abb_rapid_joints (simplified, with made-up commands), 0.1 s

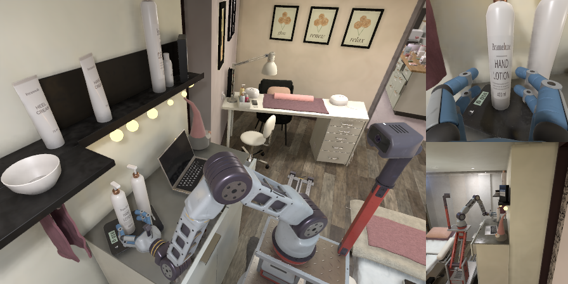R joints 44 43 117 57 -79 73, 420 -585 1240, -18 -98 0, -98 18 0, 64, tips 19 -40 147, 18 40 147, -18 40 147, -18 -40 147. Torso joints 617. Base. Camera 749 -60 1989, -73 -38 -57, -46 89 1
MoveAbsJ [44.5,42.9,117.4,57.3,-79.0,73.4], v10, fine, tool0;
g_MoveTo 64.3;
Set_thumb [18.8,-40.0,146.9];
Set_index [18.4,40.3,146.7];
Set_middle [-18.4,40.2,146.9];
Set_ring [-18.4,-39.9,146.7];
Set_torso [617.2];
Set_base [0.0,0.0,0.0];

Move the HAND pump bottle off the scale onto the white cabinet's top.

MoveAbsJ [45.6,43.5,117.0,56.2,-78.8,73.8], v50, fine, tool0;
Set_thumb [18.7,-40.0,147.0];
Set_index [18.4,40.8,146.2];
Set_middle [-18.4,40.7,146.4];
Set_ring [-18.4,-40.4,146.2];
Set_base [-0.2,0.0,0.0];
